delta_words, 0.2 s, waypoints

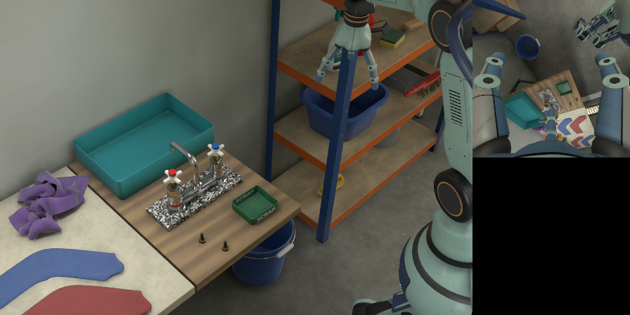R 290 884 1286, 0 100 0, -23 0 -97, 142, tips 0 -82 147, 71 41 147, -71 41 147. Base. Camera 1226, 0 68 74, 100 0 0

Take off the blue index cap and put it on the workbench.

hold
